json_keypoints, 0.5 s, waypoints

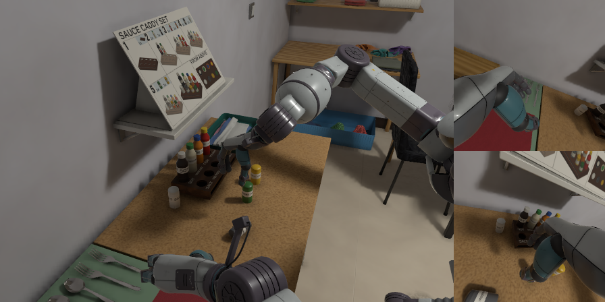R 772 -18 139, 7 10 -99, 86 -52 1, 62, tips 21 16 153, 30 99 155, 5 99 155. L 750 377 186, 35 -66 -66, -88 -48 1, 64, tips 22 -15 153, 30 -100 155, 5 -100 154. Base. Camera 487 792 768, 30 -79 -53, -94 -35 0
{"right": {"points": [762.9, -30.3, 257.7, 736.7, 3.4, 138.3, 807.0, -38.9, 139.1], "thumb": [20.9, 16.4, 153.4], "index": [29.8, 99.0, 154.6], "middle": [5.3, 98.9, 154.6]}, "left": {"points": [707.8, 456.0, 265.3, 712.5, 356.6, 186.1, 786.7, 396.8, 185.1], "thumb": [21.6, -15.4, 153.0], "index": [29.6, -100.2, 154.9], "middle": [5.4, -99.9, 154.1]}, "base": [0.0, 0.0, 0.000]}

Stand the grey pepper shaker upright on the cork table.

{"right": {"points": [749.7, 66.8, 226.5, 705.3, 66.8, 107.7, 778.6, 29.3, 108.9], "thumb": [20.9, 16.2, 153.4], "index": [29.8, 99.1, 154.7], "middle": [5.3, 98.3, 154.6]}, "left": {"points": [707.8, 455.8, 264.9, 712.7, 356.4, 185.8, 786.7, 396.4, 184.8], "thumb": [21.7, -15.4, 153.1], "middle": [5.4, -100.1, 154.1]}}
